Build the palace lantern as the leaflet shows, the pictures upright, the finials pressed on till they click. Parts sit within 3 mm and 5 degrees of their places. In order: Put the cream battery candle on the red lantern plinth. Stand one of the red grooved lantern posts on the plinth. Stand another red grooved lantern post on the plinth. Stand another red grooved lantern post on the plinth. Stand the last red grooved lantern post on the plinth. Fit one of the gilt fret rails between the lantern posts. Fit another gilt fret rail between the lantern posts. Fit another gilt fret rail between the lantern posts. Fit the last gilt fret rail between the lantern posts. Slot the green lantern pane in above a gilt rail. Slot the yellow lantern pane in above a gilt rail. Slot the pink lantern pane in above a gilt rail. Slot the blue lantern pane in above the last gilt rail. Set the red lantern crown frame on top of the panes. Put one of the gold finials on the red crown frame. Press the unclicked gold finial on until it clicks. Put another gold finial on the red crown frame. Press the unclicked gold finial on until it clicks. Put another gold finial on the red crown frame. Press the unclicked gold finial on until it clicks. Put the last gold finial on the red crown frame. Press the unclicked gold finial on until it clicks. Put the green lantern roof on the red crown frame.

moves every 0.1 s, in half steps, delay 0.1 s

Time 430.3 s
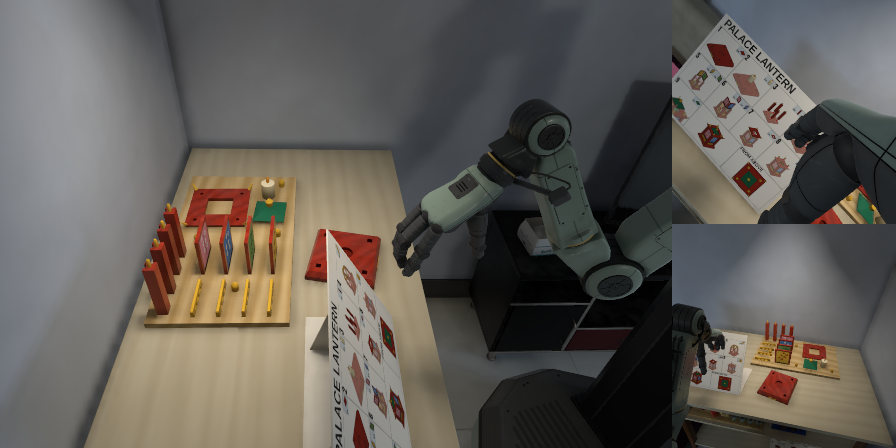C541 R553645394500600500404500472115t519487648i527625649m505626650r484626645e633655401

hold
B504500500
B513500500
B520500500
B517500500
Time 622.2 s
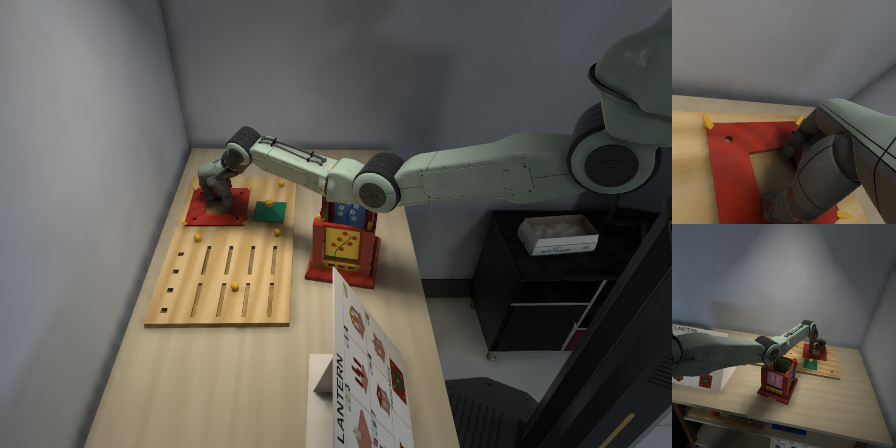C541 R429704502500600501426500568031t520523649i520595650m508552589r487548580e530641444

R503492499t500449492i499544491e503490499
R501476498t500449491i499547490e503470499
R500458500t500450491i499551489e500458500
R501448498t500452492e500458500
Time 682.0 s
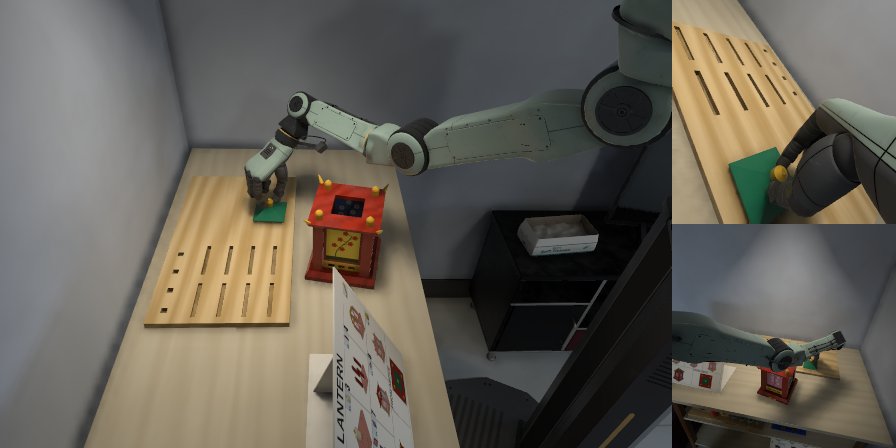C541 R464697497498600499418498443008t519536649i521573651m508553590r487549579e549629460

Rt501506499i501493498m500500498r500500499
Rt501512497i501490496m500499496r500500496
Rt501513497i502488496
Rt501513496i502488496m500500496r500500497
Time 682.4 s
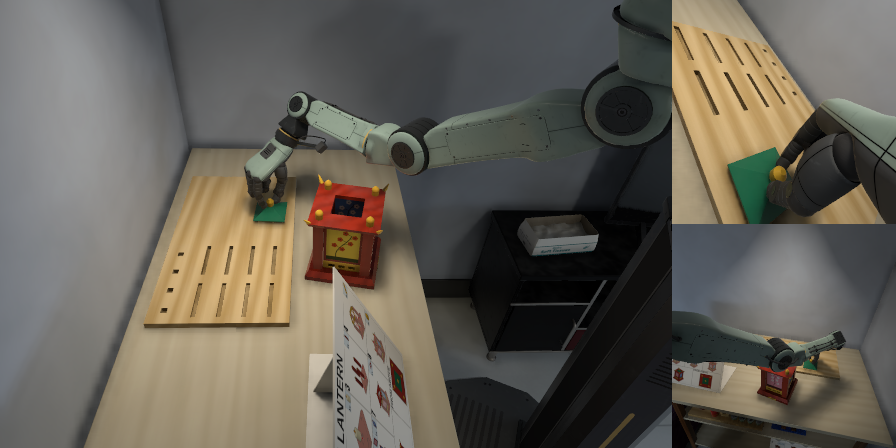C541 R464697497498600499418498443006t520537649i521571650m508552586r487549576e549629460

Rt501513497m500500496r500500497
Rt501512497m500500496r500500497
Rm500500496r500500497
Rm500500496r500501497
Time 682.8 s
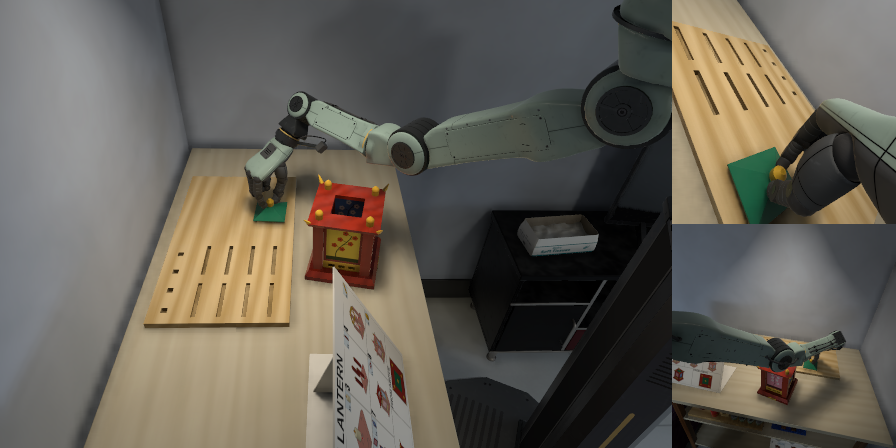C541 R464697497498600499418498443005t520537649i521571650m508552581r487549572e549629460

hold
R501502498m500500497r500501497
R501494498e501492498
R500480500500500500500m500501498r500501498e501478498
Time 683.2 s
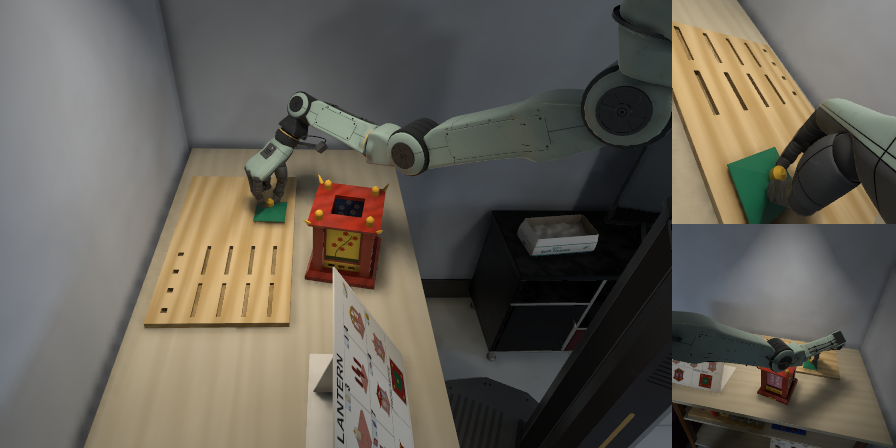C541 R464697497498600499418498443005t519537649i521571650m508553577r487550569e549629460

R500464500e500466500
R500452500e501462498
R500450500e501462498
R500456500e500462500
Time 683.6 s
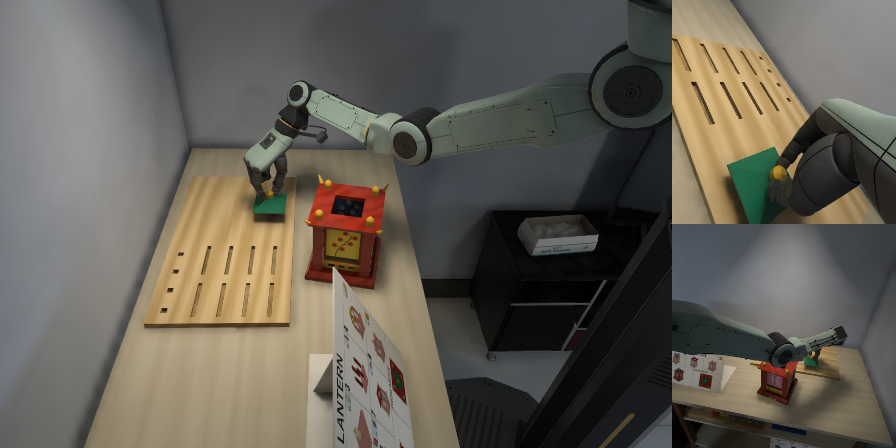C541 R464687497498600499418498443006t519537649i521571650m508554577r487551568e549621460

R500462500e500460500
R500462500e500460500
R500460500e500460500
R500458500e500460500
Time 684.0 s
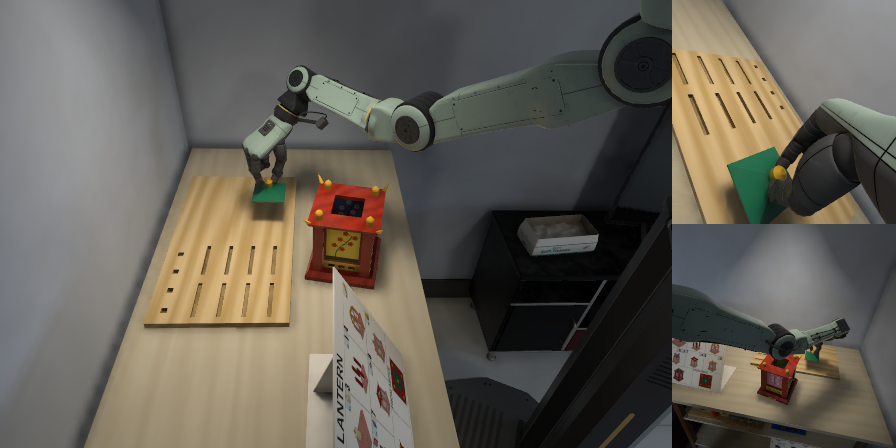C541 R464677497498600499418498443006t519537649i521571650m508554577r487551568e549612460

R500458500e500460500
R500460500e500460500
R500462500e500460500
R500464500e500460500
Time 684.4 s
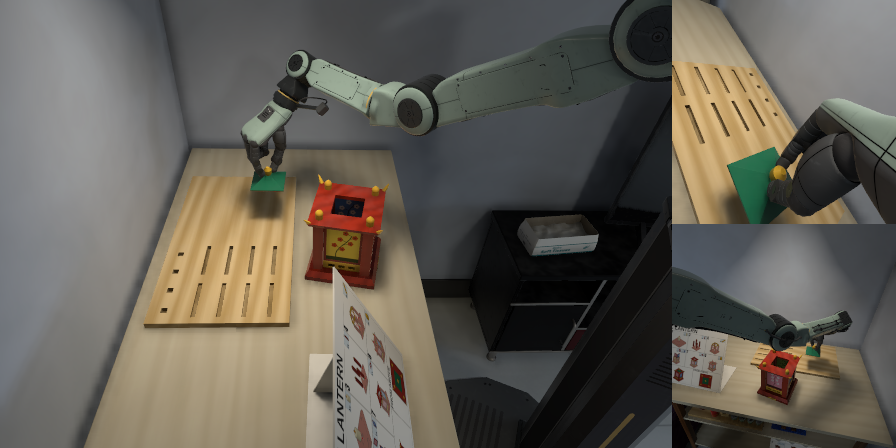C541 R464669497498600499418498443006t519537649i521571650m508554577r487551568e549603460

R500460500e500462500
R500460500e500462500
R500464500e500462500
R501468498e500462500
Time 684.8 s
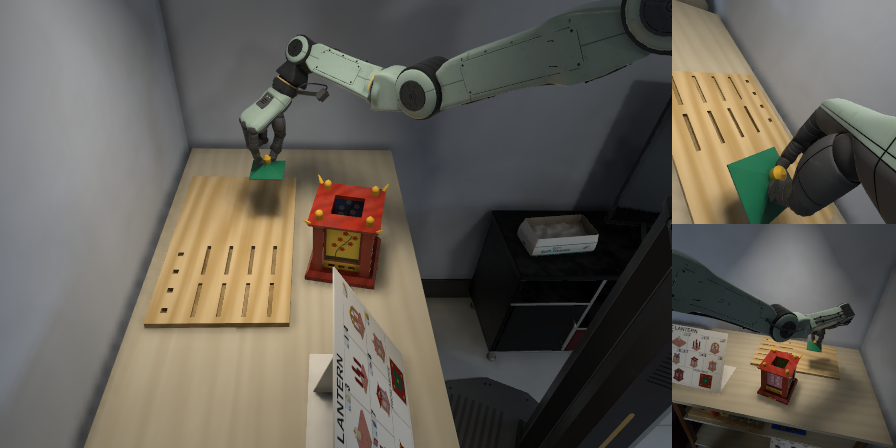C541 R464661497498600499418498443006t519537649i521571650m508554577r487551568e549595460

R501476498e500460500
R500488500
hold
hold
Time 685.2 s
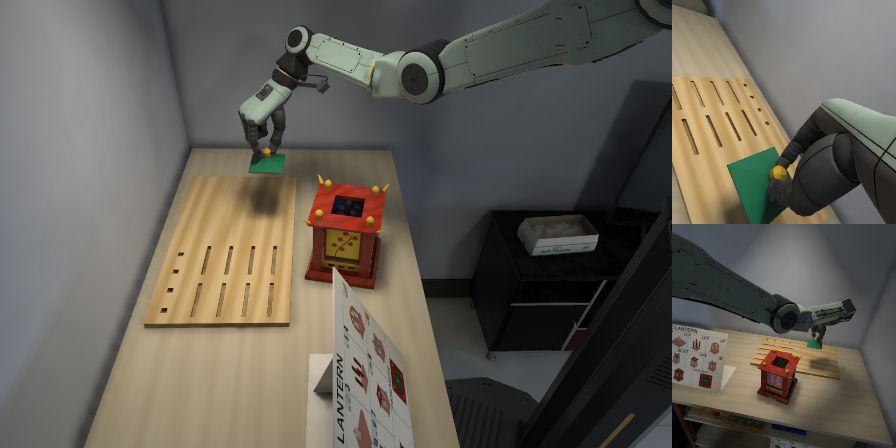C541 R464658497498600499418498443006t519537649i521571650m508554577r487551568e549589460

hold
hold
R510484490500502500500
R522470480
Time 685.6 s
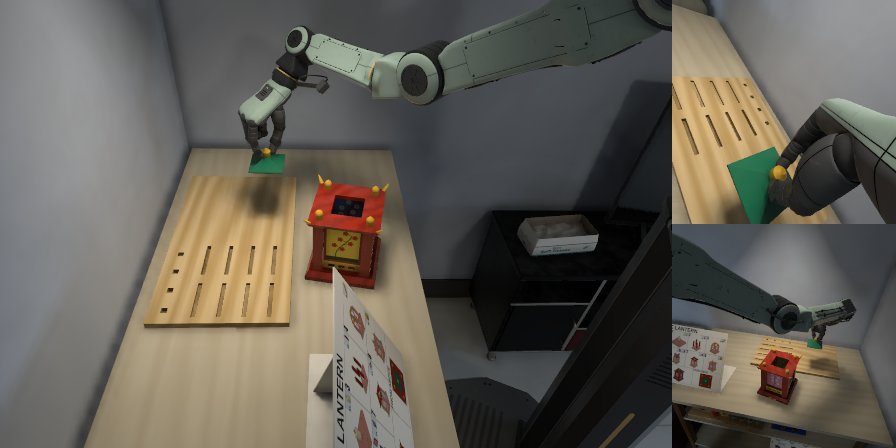C541 R465656496498600499417498444006t519537649i521571650m508554577r487551568e550592459

R533472473500502500500
R541478468500504500500
R545482465
R549484461498504499500
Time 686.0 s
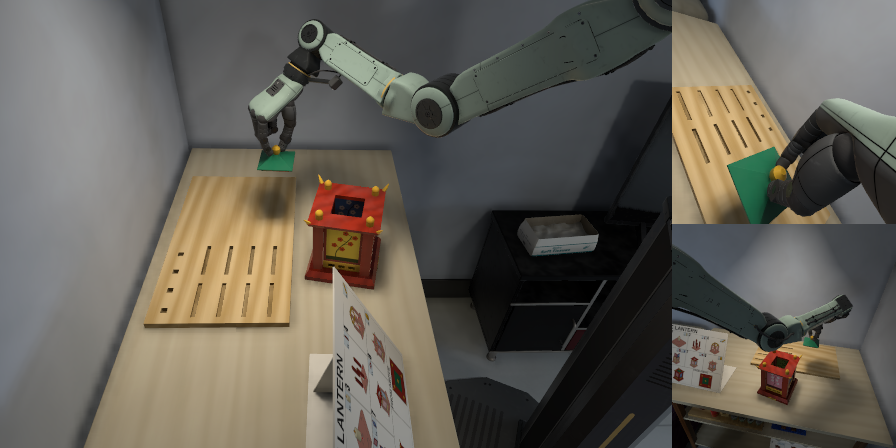C541 R473651490497600500416497446006t519537649i521571650m508554576r487551568e559605451

R556486458
R563486453498504499500
R570484445498506499500
R576484442499506497500
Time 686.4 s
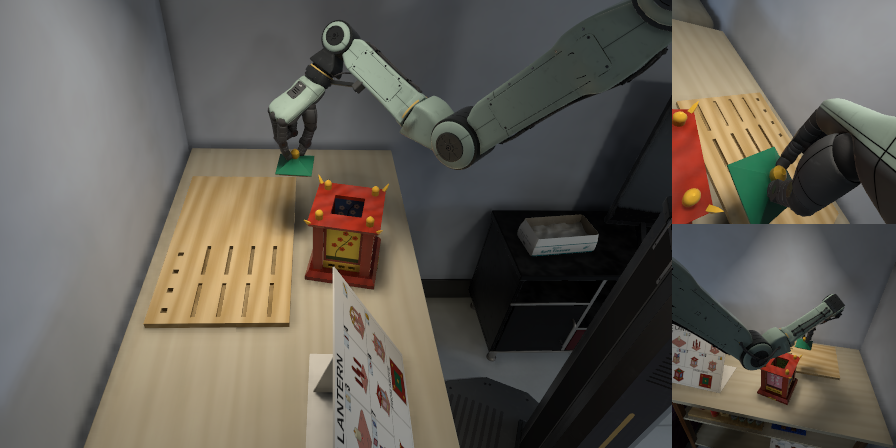C541 R489647477497600500414497450006t519537649i521571650m508554576r487551568e570617441

R577486440497506496500
R577492440497506498500
R577498440498506499500
R573508442498506499500
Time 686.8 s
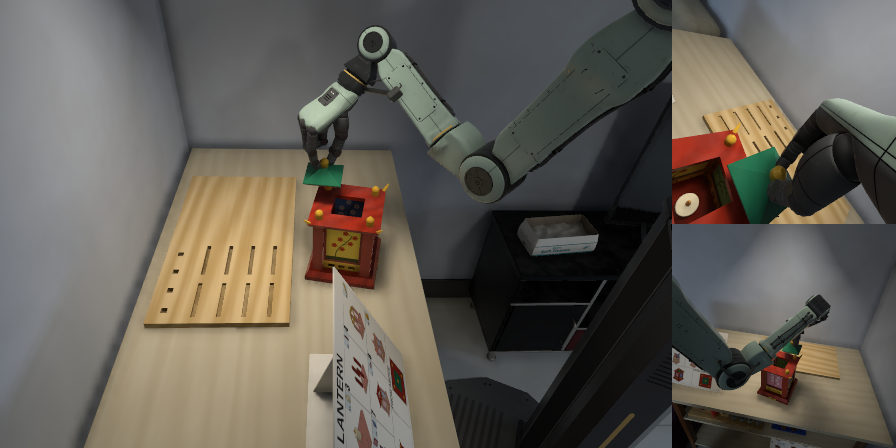C541 R506646464497600500411497454006t519537649i521571650m508554576r487551568e584626429

R561524452497504496500
R544536467497502496500
R523542483498502499500t502513497i502489497m500501499r499501499
R507536495
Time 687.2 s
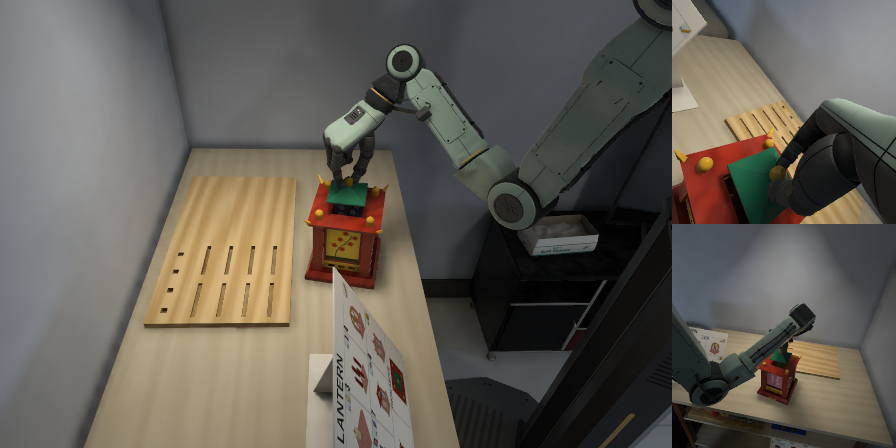C541 R514652458497600499410497456006t519537649i521571650m508554576r486551568e593631419

R501518498
R501504498
hold
hold
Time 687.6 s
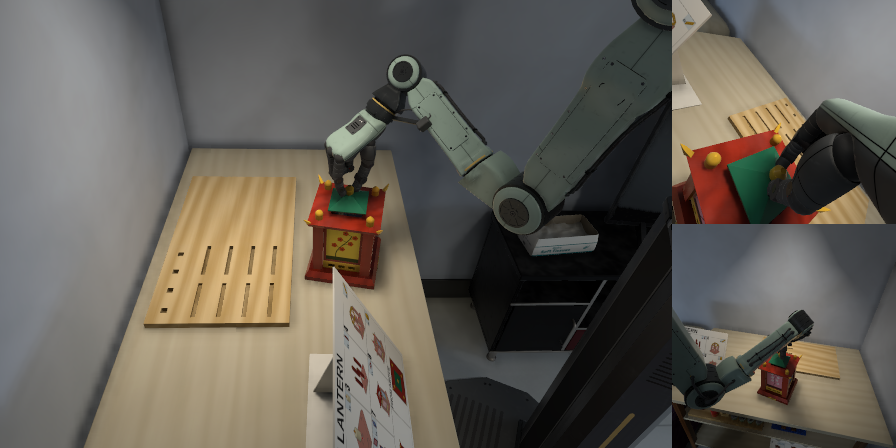C541 R514655458498600499410497456006t519538649i522571651m508555576r486552567e594631418

R500502500502504501500
R501504503502506501500
R502506501
R500508500
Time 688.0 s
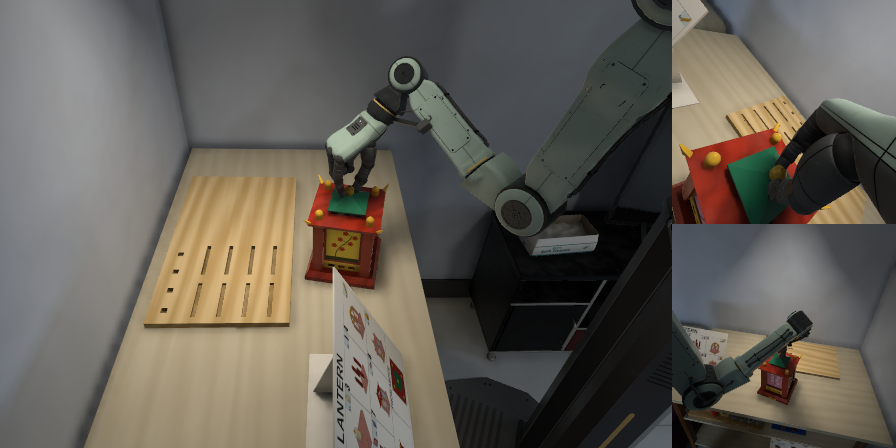C541 R514656458497600500409497458006t519538649i522571651m508555576r486552567e595631417

R500512500
R500512500
R500508500
hold
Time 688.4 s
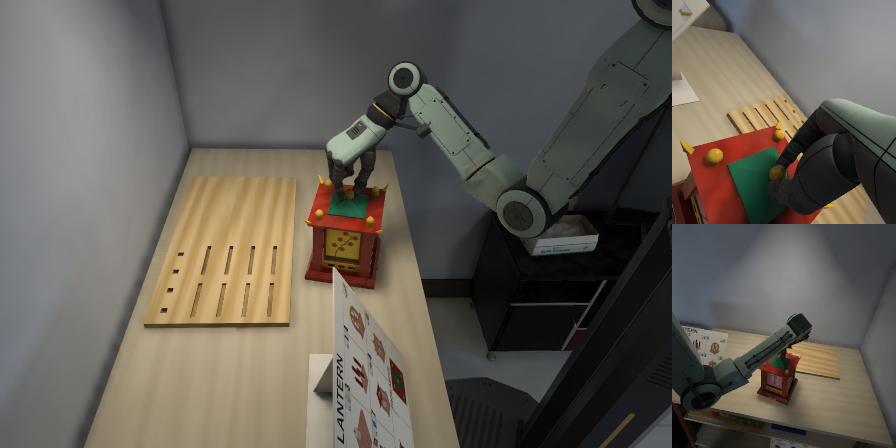C541 R514658458497600500409497458006t519538649i522571651m508555576r486552567e596632416

hold
hold
R500502500t501506498i501494498
Rt501500500i500499500
Rt500499500i500501500
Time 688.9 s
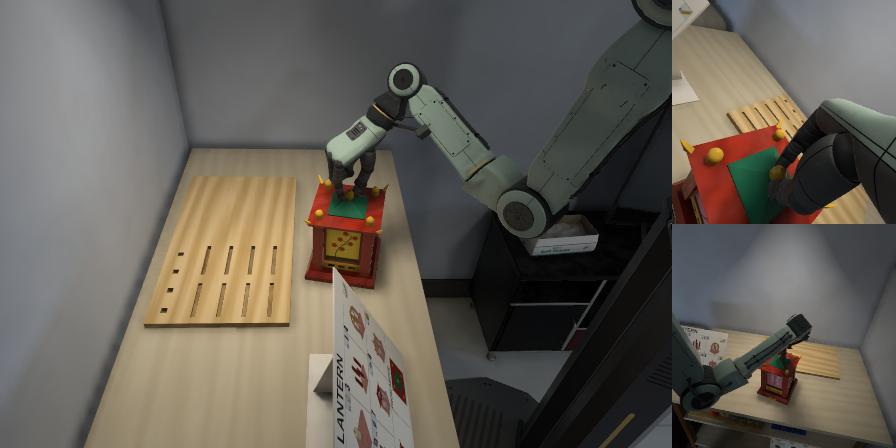C541 R514658458497600500409497458008t519536649i522573651m508555576r486552567e596632416

Ri500501500
Rt500499500i500501500
R500496500i500501500
R500478500t500495500i499505500m500500501r500500501
R500458500t500493500i499509499m500501504r500498505
R500448500t500493500m500499506r500499506
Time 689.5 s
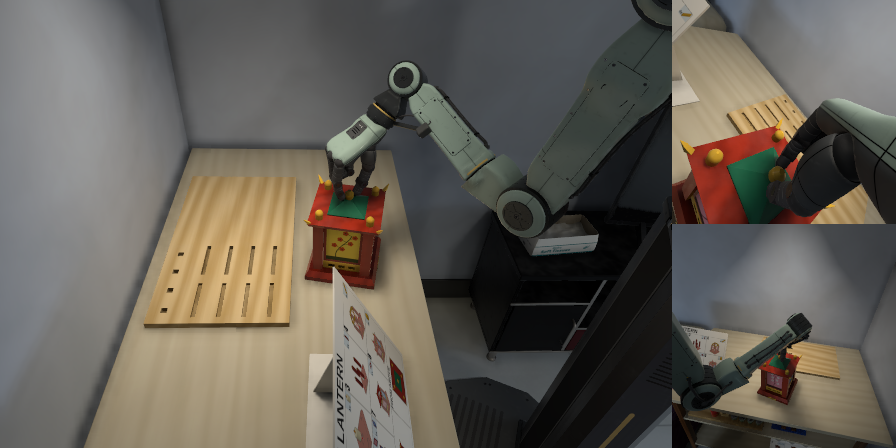C541 R514654458497600500409497458015t519532649i521578651m508555577r486551569e595631417

R500454500t500497500m500498509r501499506
R500474500500500500500i499502500m500499505r501499506
Rt500501500r500499505
Rm500500503r500498504
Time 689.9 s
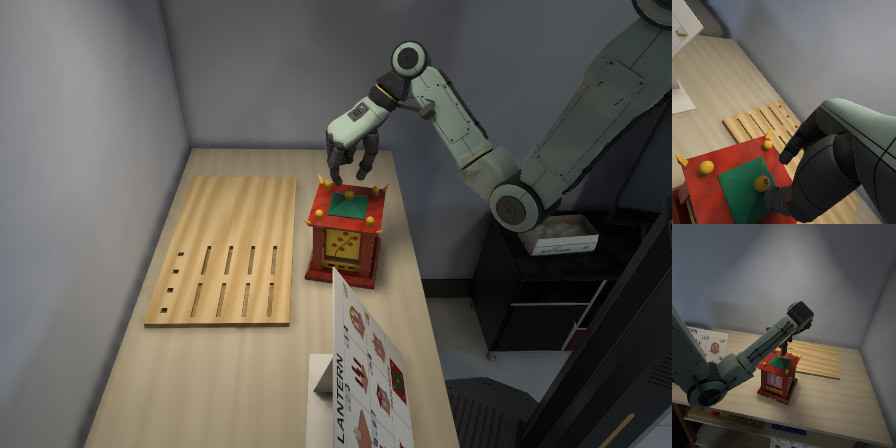C541 R514647458497600500409497459020t519529649i520583650m508553585r487550576e593631419

Rr500499503
hold
Rm500500502 B493500500
B482500500
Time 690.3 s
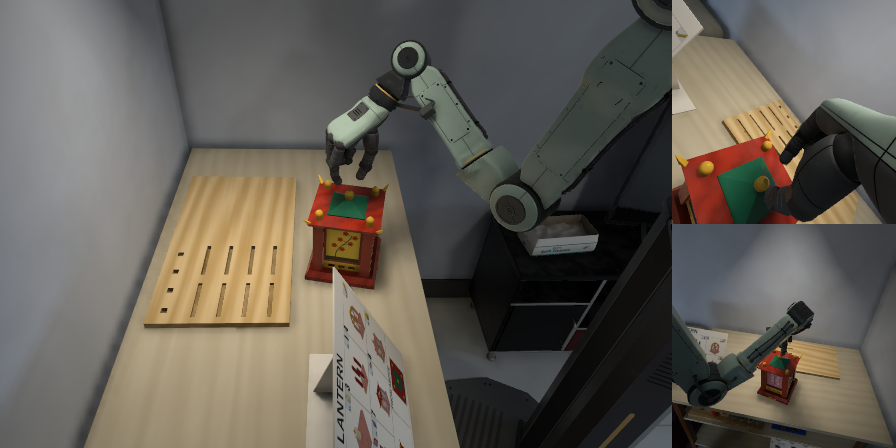C541 R515647458497600500409497458019t519530649i520583650m508553587r487548580e594631419

R504496497m499500502 B470500500
B460500500
Rm500500501 B453500501
B448500501
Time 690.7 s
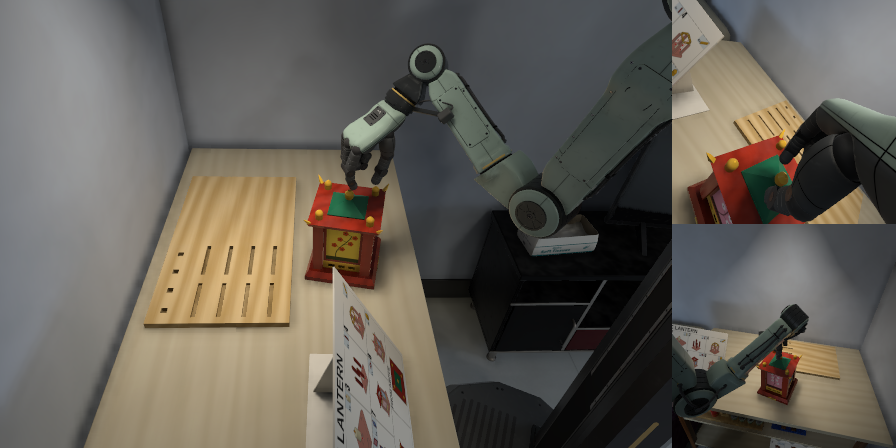C541 R528647452497600500409497458019t519530649i520583650m508553589r487548580e609631412

B447500500
B450500500
B455500501
B463500501
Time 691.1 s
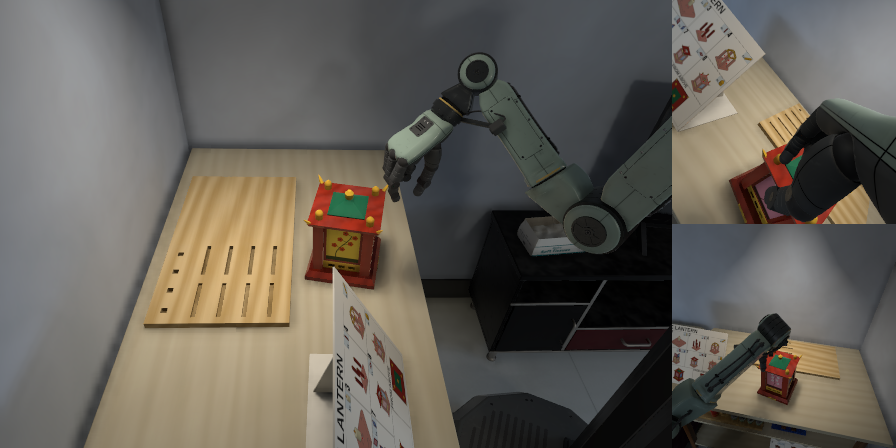C541 R549647442497600500409497458019t519530649i520583650m508553590r487548580e629631403

R497502501 B474500500
B486500500
hold
hold
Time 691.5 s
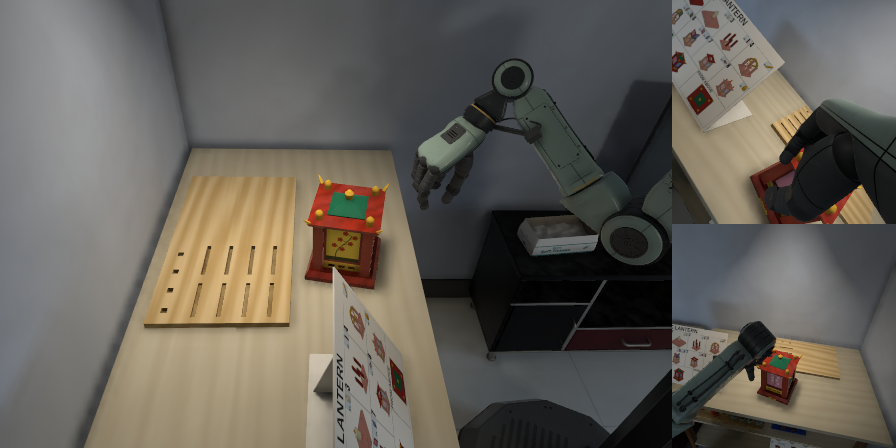C541 R558647438496600500409497458019t519530649i520583650m508553590r487548580e636631399

hold
hold
hold
hold
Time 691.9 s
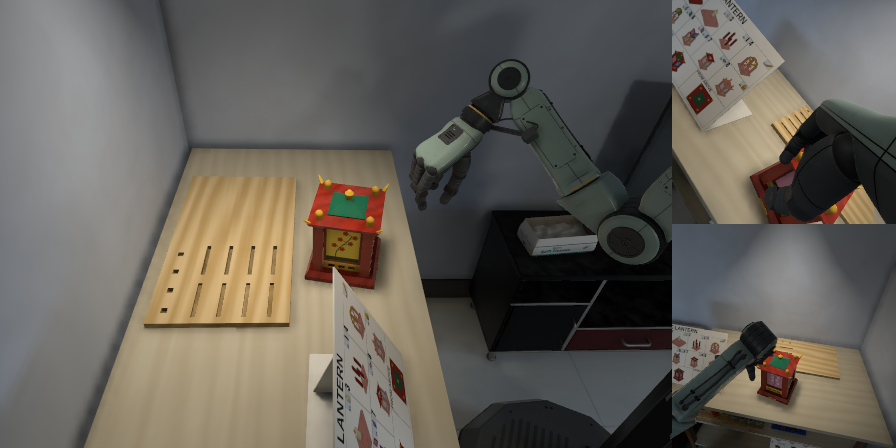C541 R558647438497600500409497458019t519530649i520583650m508553590r487548580e636631400

hold
hold
R485488487501502498500t500499500
R466476471503504495500
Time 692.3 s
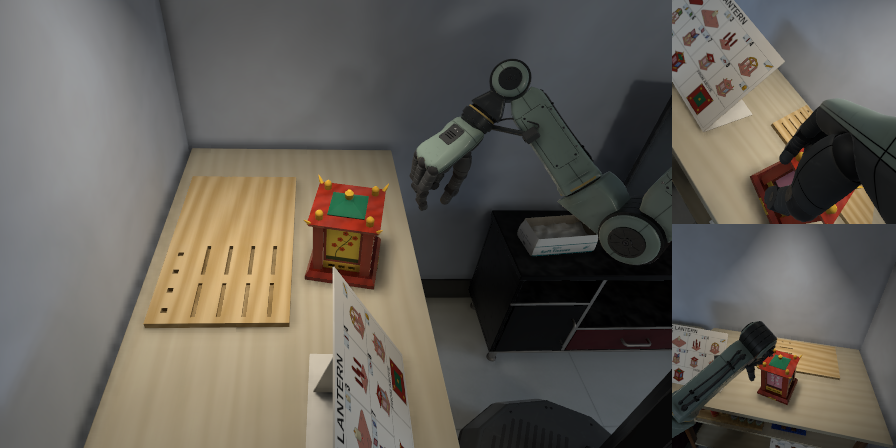C541 R556646437497600500409498459019t519529649i520583650m508553590r487548580e635630400

R446476453503506490500
R430480437501508489500
R423482429504508489500
R423484425504508489500
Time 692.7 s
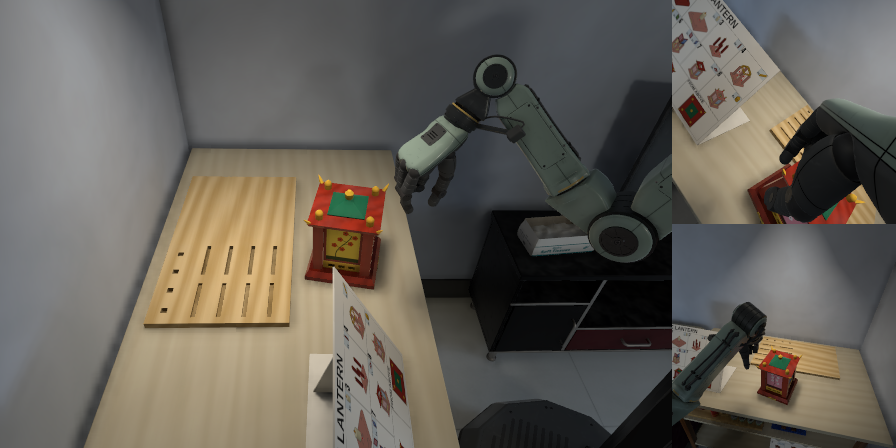C541 R544642426505600502407505463020t519529649i520583650m508553590r487548580e626628399

R428484420502510488500
R431486418502510488500
R434486417503508490500
R438486415501508489500
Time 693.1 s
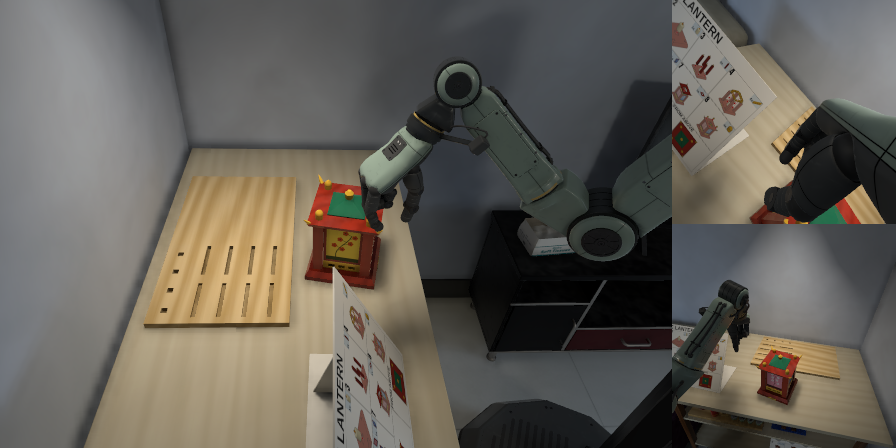C541 R529639409516599505406517470020t519529649i520583650m508553590r487548580e612624395

R442488412502510488500
R445488410502510488500
R451486408501510489500
R454486406501510489500
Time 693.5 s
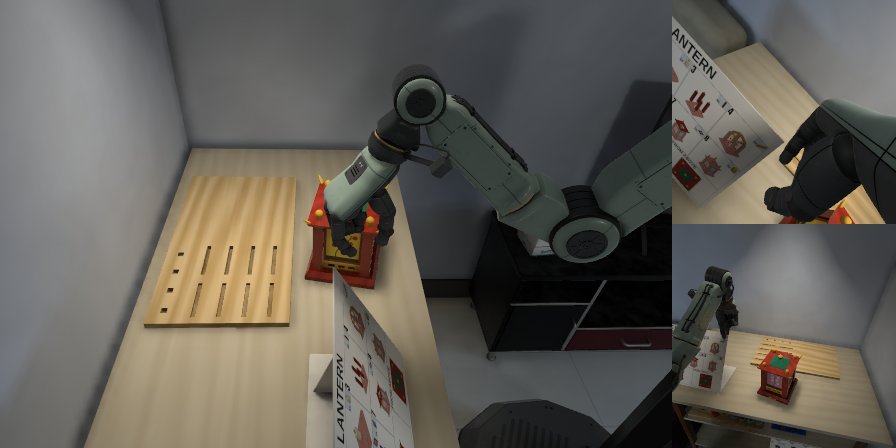C541 R516636389527596505406527478020t519529649i520583650m508553590r487548580e598618387

R457486405501508487500
R461486402501508487500
R466488401501510489500
R471490401500510488500
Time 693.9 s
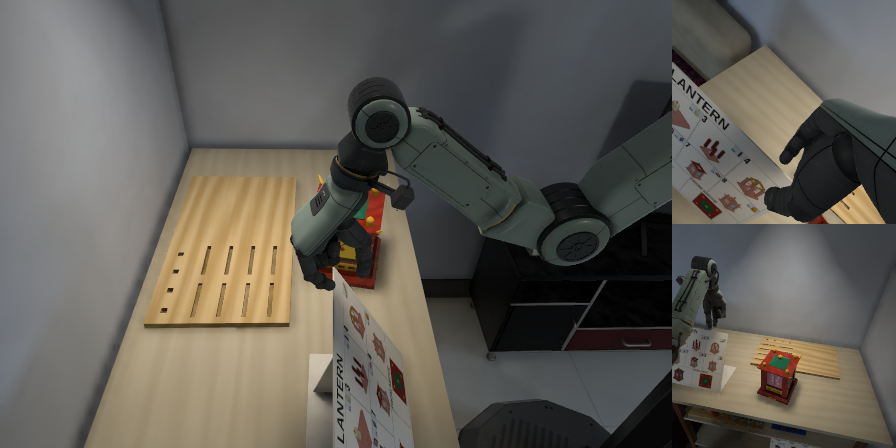C541 R507633367537593504409538485020t519529649i520583650m508553590r487548580e586609377

R474492400500510488500
R478500400500508488500
R484516411499508490500
R488528427499508493500
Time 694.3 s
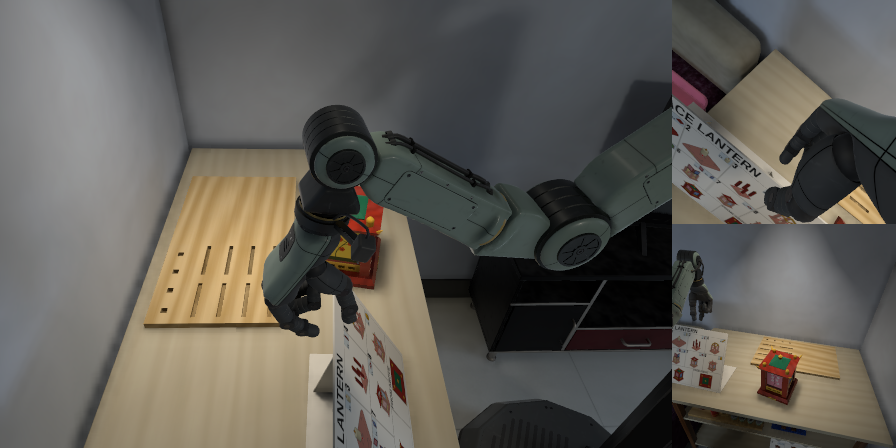C541 R502632344547588501412547491020t519529649i520583650m508553590r487548580e578600366

R494536458
R498538483
R501524498
R501508503
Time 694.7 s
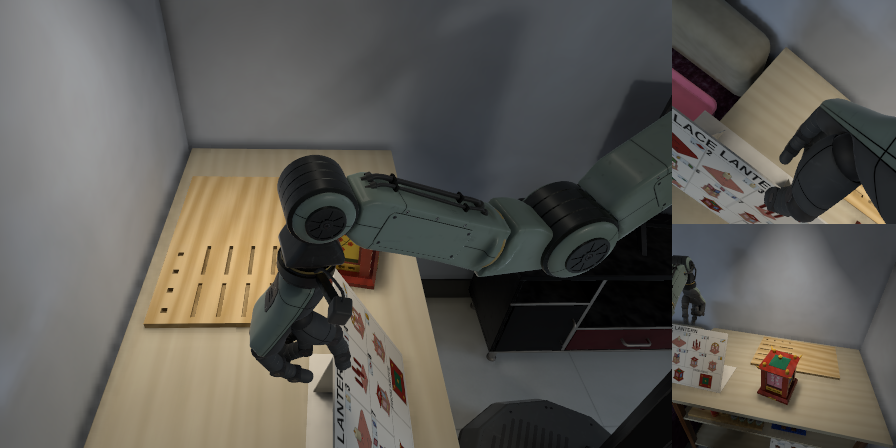C541 R501640336549587500413549494020t519529649i520583650m508553590r487548580e579599363

hold
R500500500500500500500
hold
Ri500501500
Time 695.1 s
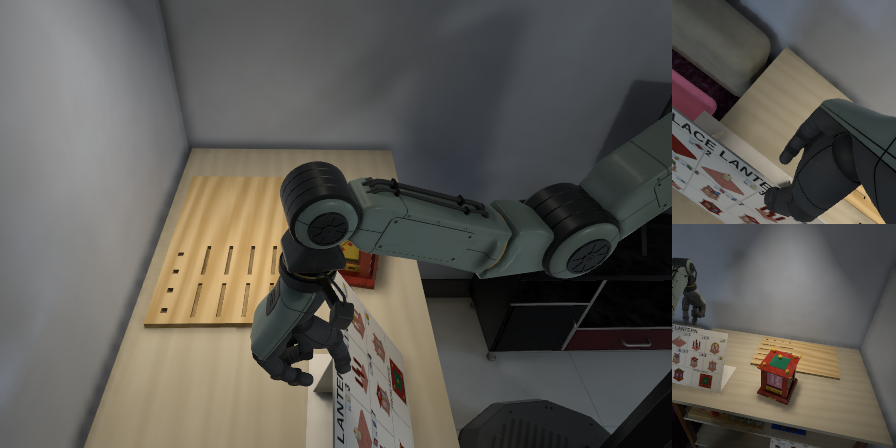C541 R501640336549587500413549494020t519529649i520583650m508553590r487548580e579600363

Rt500495501i500507501m499500505r500500501
Rt500483502i500520502m499502522r500498515
Rt500470501i502527501m497526548r498510543
Rt501469498i506530498m497564551r497554562
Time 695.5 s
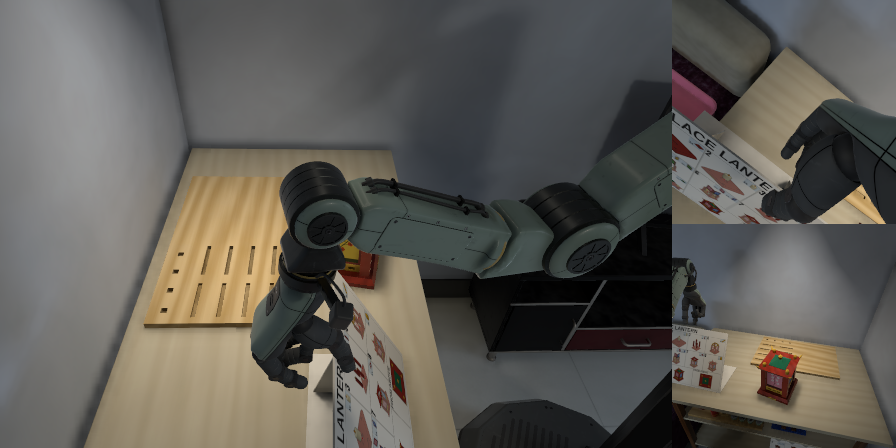C541 R501640336549587500413549494050t519511651i520604652m507557618r487547601e579600363

Rt500476496i507519497m498561532r496574546
Rt500487497i505512497m500542509r499562517
Ri502505499m501518501r501526500
Rm501509500r501510498
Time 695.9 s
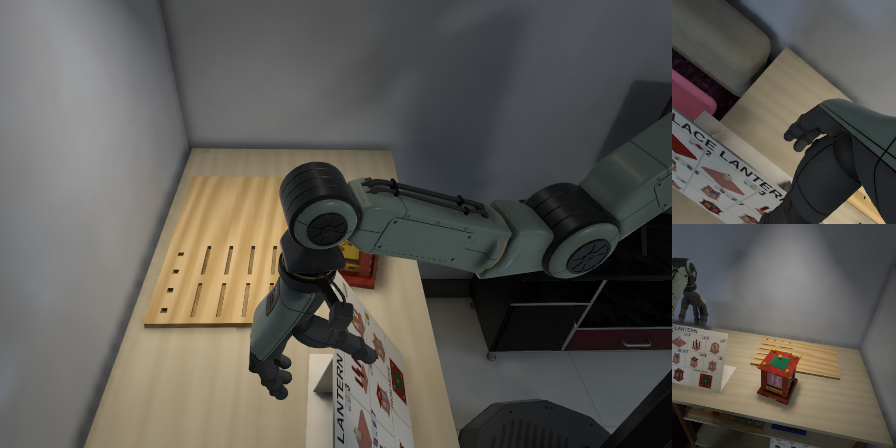C541 R501640336549587500413549494115t519487647i527626649m505624650r484622646e579600363

hold
hold
R512518502t500507502i500498501m500499500r500499500
R526536503499500497500t500510502i500495501m500495500r500495500
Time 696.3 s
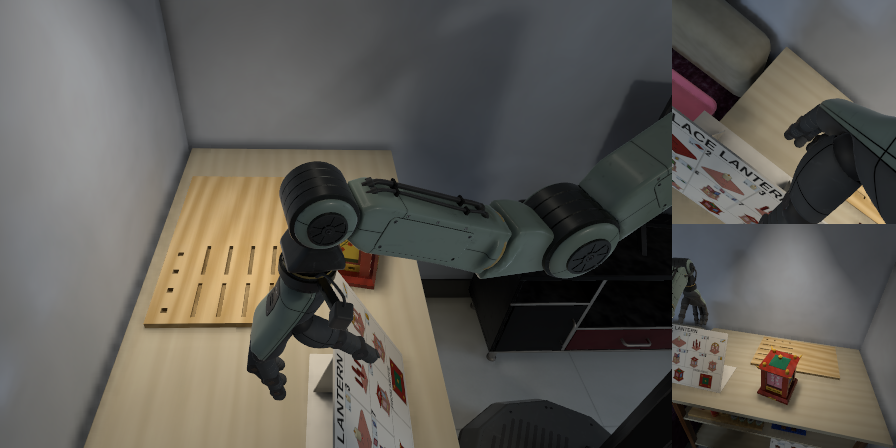C541 R502642336549587500413549494115t519489648i527625649m506626650r484626645e580601363

R530542501
R523538499t500504500i500495500m500496500r500495500
R513522501t500502500i500496500m500495500r500495500
Rt500502500i500496500r500495500
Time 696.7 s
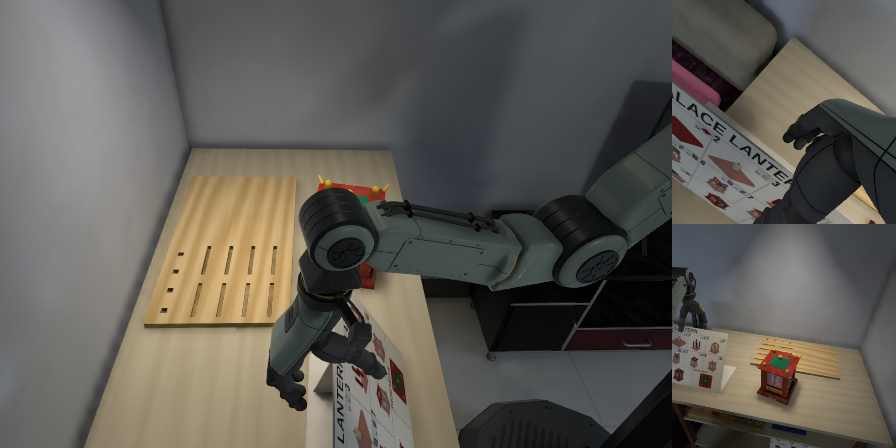C541 R507649336550587500414550494102t519497649i527617650m506619650r484619645e585606364

R500502500t500503500i500496500m500495500r500495500
R500502500i500496500m500495500r500495500
Rt500503500i500496500m500495500r500495500
Rt500503500i500496500m500495500r500495500
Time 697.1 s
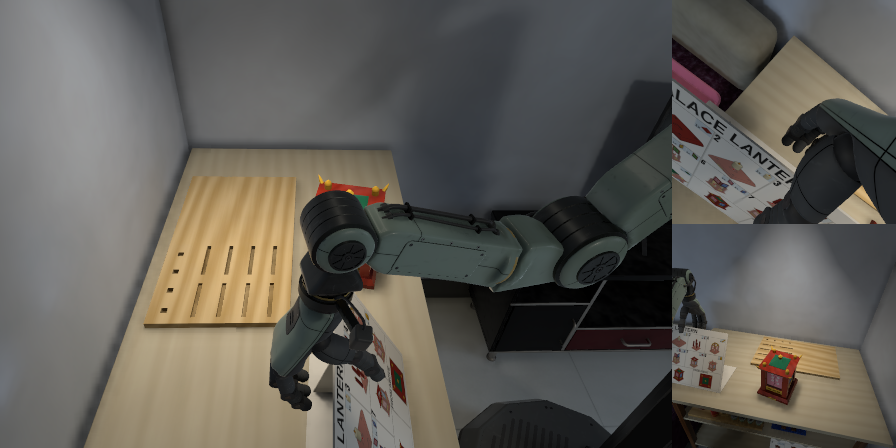C541 R507649336550587500414550494092t519501649i527612650m506613650r484612645e585606364

Ri500496500m500495500r500495500
Rt500502500i500496500m500495500r500495500
Rt500502500i500496500m499495500r500495500
Rt500502500i500496500m499495500r500495500
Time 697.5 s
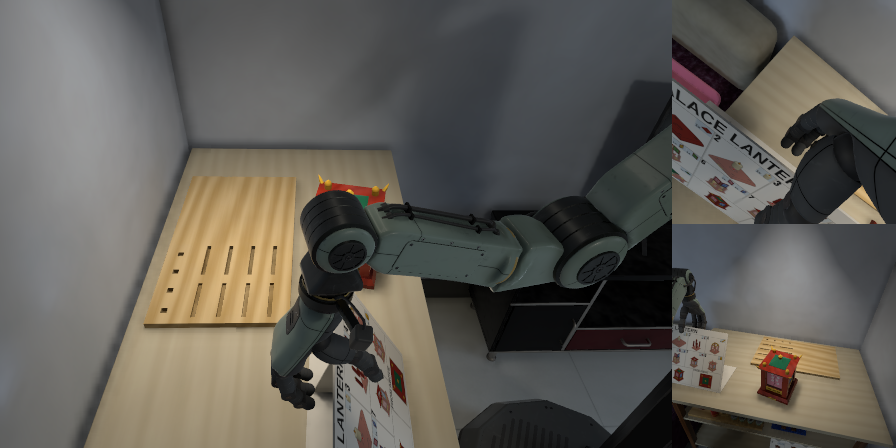C541 R507649336550587500414550494084t520504649i527607650m505606650r484606645e585606364

Rt500502500i500496500m500495500r500495500
Rt500502500i500496500m500495500r500495500
Rt500502500i500496500m500495500r500495500
Rt500503500i500496500m500495500r500495500
